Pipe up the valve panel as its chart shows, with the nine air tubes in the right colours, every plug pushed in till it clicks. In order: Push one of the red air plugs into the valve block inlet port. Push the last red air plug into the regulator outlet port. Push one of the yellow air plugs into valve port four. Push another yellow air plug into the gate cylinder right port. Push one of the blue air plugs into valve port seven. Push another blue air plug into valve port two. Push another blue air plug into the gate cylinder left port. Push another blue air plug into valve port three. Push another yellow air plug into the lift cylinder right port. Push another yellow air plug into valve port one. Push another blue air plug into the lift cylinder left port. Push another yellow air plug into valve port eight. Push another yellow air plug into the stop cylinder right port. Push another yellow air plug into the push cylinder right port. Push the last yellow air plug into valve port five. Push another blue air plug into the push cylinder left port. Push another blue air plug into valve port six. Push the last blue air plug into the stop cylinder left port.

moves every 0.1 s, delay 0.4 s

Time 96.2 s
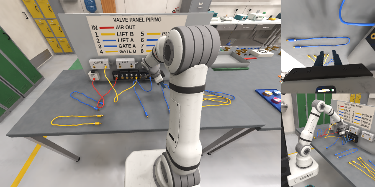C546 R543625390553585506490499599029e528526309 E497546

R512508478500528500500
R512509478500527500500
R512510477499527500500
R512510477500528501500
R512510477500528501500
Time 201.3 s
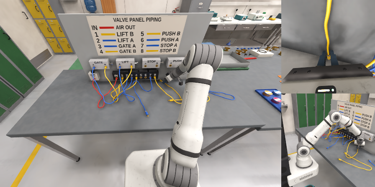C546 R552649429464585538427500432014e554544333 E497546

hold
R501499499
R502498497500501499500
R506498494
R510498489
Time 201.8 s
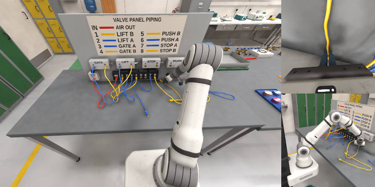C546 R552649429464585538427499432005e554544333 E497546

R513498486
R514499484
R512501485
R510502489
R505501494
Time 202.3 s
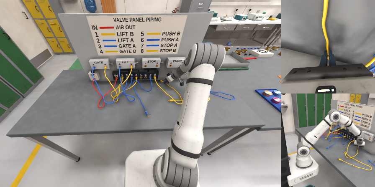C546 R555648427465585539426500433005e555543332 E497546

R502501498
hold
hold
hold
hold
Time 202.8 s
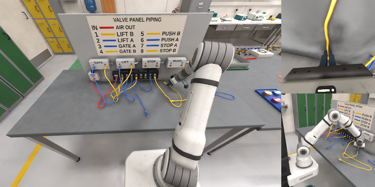C546 R560648420465585539426500432005e557540328 E497546

hold
R500500500500500500521
hold
hold
hold
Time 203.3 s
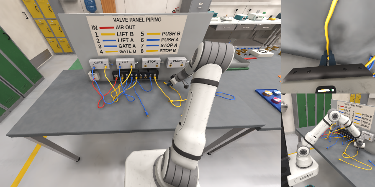C546 R560649420465585539426500432005e557541328 E497546

hold
hold
R497499502
R492499508
R489500512500499501500
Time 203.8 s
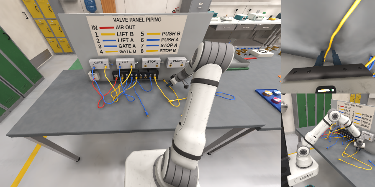C546 R560649420465585539426500432026e557541328 E497546

R488500514
R490499510
R495499505
R499500501
hold
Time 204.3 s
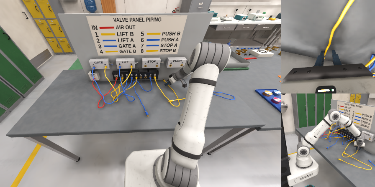C546 R557649424464585538427499432026e556542330 E497546

hold
hold
hold
R502500500501508500503
R503500500502516501500
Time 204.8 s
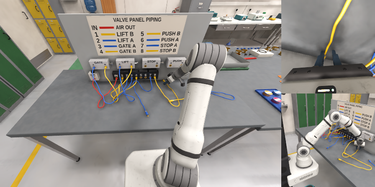C546 R555649426464585538427499432026e555543332 E497546

R504499501503523501500
R504499502503526501500
R503500503502523501500
R501500505502518501500
R498500508501510500500
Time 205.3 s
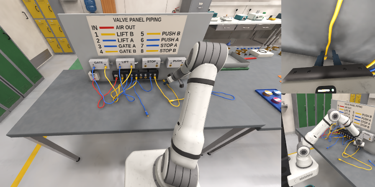C546 R556649426469584545417500444029e555541330 E497546

R496499511
R495500513
R495500512
R495499510
R497500507
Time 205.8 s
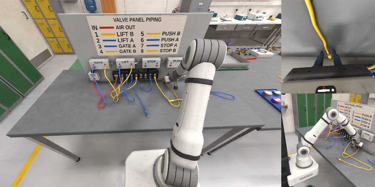C546 R556648429484582555404500472029e550539328 E497546

R499500504
hold
R500499500
hold
hold
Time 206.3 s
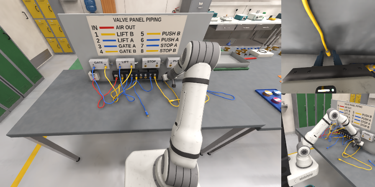C546 R554649434484582555404500472029e549541331 E497546

R500500500500500500471
hold
hold
hold
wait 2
R500495495
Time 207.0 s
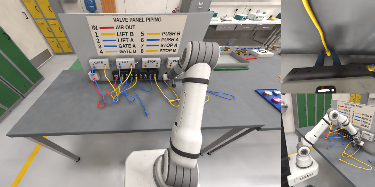C546 R554649435484582555404500472020e549541331 E497546

R500487487
R496476479500502500500
R489467475500504500500
R481462476500506500500
R477460477500507500500
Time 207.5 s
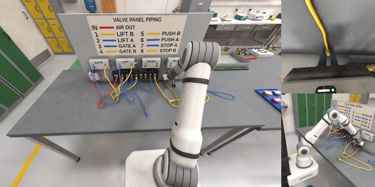C546 R554648434484582555404500472013e549541330 E497546

R476459479499507500500
R475458479499507501500
R475459480500507501500
R476460480500507500500
R478465486499506500500
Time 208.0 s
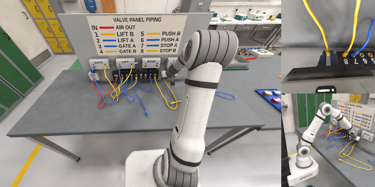C546 R547631422489581557402500480013e543528314 E497546

R483474496499505500500
R489487507
R494497515500502501500
R498502514
R500502508500500500500
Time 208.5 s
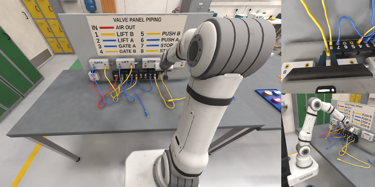C545 R534610412495582558400500492013e537520295 E497546

hold
hold
R500500500
hold
hold
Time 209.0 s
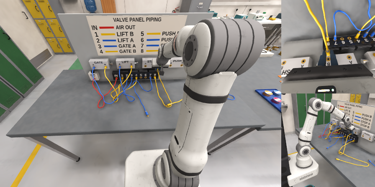C546 R531607417497582557400500495013e535521298 E497546

hold
R501498508501501500500
R502497515501502500500
R501499515
R500500510
R500499508
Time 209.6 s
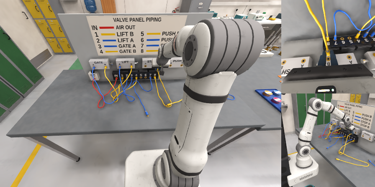C546 R531607417497582557400500495013e535521298 E497546

R500499508
R500500509
R499500510
R499500511
R499500510
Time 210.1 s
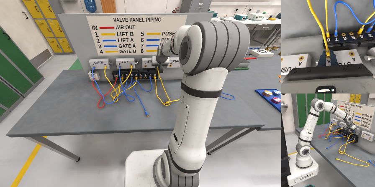C546 R532607424498581558400500497013e535523303 E497546

R499500510
R499500508
R500500504
R500500502
R500500501
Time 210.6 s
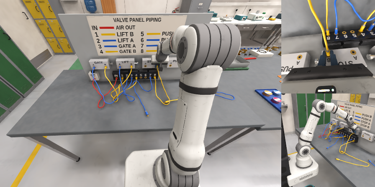C545 R532606427498582557400500497013e535525307 E497546

hold
hold
R500500501501500500516
hold
hold
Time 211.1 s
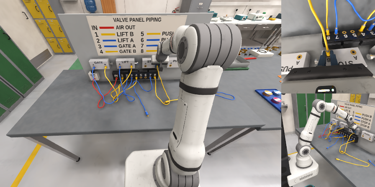C546 R532607427498582558400500497013e535524306 E497546

hold
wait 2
R500494494
R500484485
R501479471500498500500
R502483458500495500500
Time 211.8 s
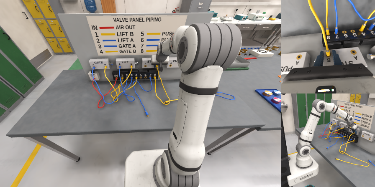C546 R532607427498581558400500497029e535524306 E497546

R502491450499491500500
R501497446499486500500
R501502445499483500500
R502505445499481500500
R502507445499479500500
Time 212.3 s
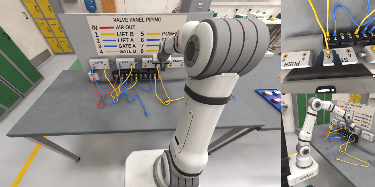C546 R532600416496581558400500493029e536520294 E497546

R502509446499478500500
R503512446499477499500
R505516447499476499500
R506520448499476499500
R508524450499476500500
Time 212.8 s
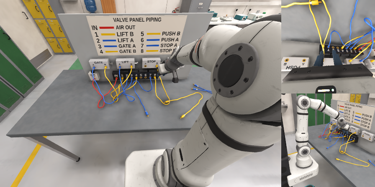C546 R533601387479582554407500463029e537516270 E497546

R510528453498475499500
R512533457498475499500
R513537460499475499500
R515540463499476499500
R516539473499477499500
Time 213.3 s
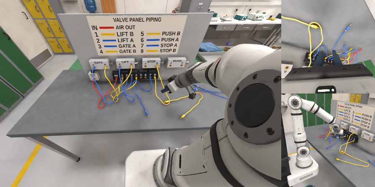C546 R536610360460582540430501428029e534517259 E497546

R516536488499480499500
R516529508499481499500
R515520529499480499500
R514512543500480499500
R511506549500480499500
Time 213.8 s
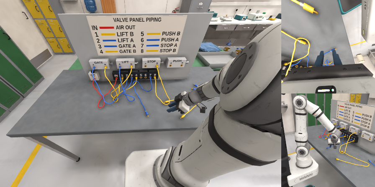C545 R543627341449583521463501407029e539516270 E497546

R509502548500482499500
R508500545500484499500
R506499538501487499500
R504498530501491500500
R503499519501495500500
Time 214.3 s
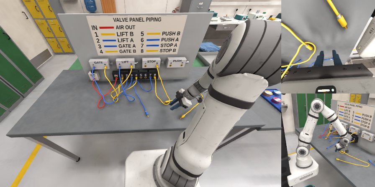C546 R550638352446584501499501400029e552522297 E497546

R502500509
R500499501500499500500
R500499500500500500500
R500500500
hold
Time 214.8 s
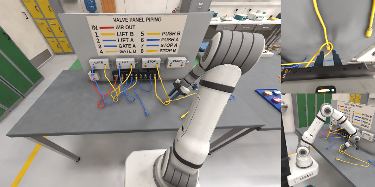C546 R554638373448585488524501403029e556530313 E497546

hold
hold
R496502498500499499490
R492505496500497497500
R490510495501496496500
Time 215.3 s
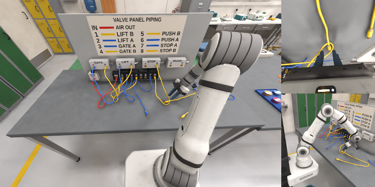C546 R554638374449585487525501403029e556530313 E497546

R492515496501496496500
R495516497
R497514498500499499500
R499511499
R500508500
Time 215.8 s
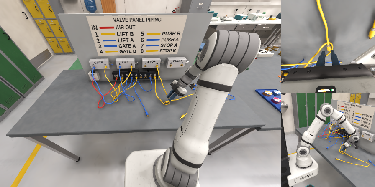C546 R550641372453587486529500404019e554530313 E497546

hold
hold
hold
hold
hold
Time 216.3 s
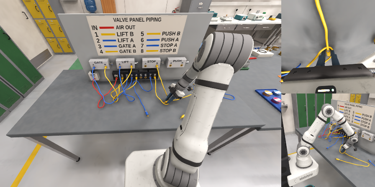C546 R549647372454588485530500405019e554531316 E497546

R500500500500500500481
hold
hold
hold
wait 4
R500493499500503500500
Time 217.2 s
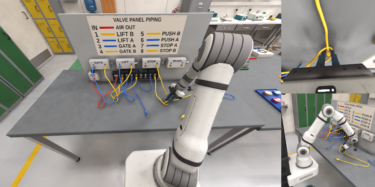C546 R549647372454588486530500405017e554531316 E497546

R500482499500507500500
R502469497500514501500
R505459496499520501500
R509454495499524501500
R513455495500526501500
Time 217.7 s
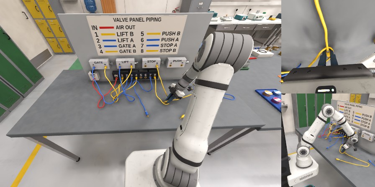C546 R549646371454588486529500404012e554531315 E497546

R517459495500526501500
R519462497500526501500
R522465502500526500500
R524468509500526500500
R525474518500526501500
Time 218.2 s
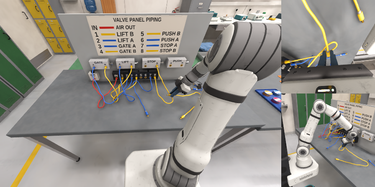C546 R553626370451587504492500400012e550522297 E497546

R524483527500526501500
R522489535501526500500
R519493539501526500500
R517496541501526500500
R516500543501526500500
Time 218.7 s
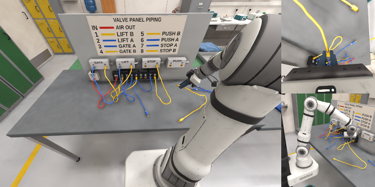C546 R565608373457586526447499415012e547518284 E497546

R516501545501526500500
R515502546501526500500
R513503545501525499500
R510504542501522499500
R506505535501517499500
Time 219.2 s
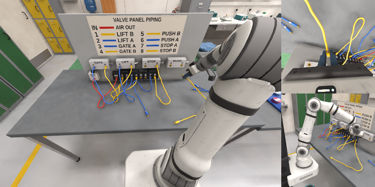C546 R575605393473586544414499449012e549520291 E497546

R503505527501512500500
R501504517501507500500
hold
hold
hold
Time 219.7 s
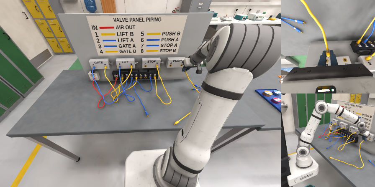C546 R581606415494585551401500488012e551525303 E497546

R500500500
hold
hold
hold
hold
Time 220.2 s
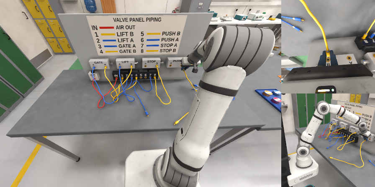C546 R581608420497585553400500494012e552526307 E497546

R502498506498501499500
R503497511496502499500
R502498513496501500500
R501499510
R500499508
R499500508
R499500509
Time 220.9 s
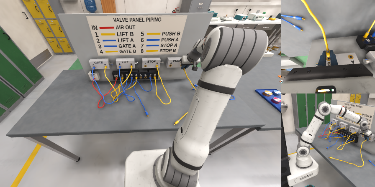C546 R582607423498587549400500496012e552527309 E497546

R500500509
R500500511
R500500510
R500500510
R500500508
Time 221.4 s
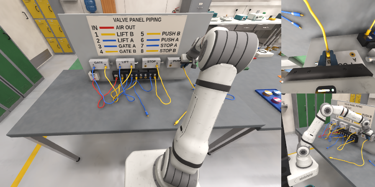C545 R582607427498587548400500496012e553530314 E497546

R500500504
R500500501
R500500500
hold
hold
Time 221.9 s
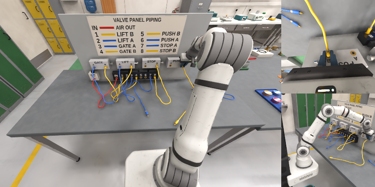C545 R582607429498588548400500495012e554531317 E497546

R500500500500500500516
hold
hold
hold
hold
hold
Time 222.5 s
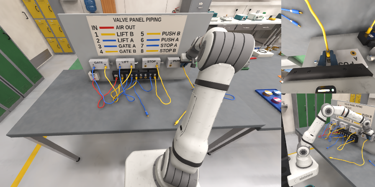C546 R582607429498587549400500496012e553531315 E497546

R500494496501498500500
R500483488501493500500
R501479474500487500500
R503486461500483500500
R505497453500480500500
R506504448500477500500
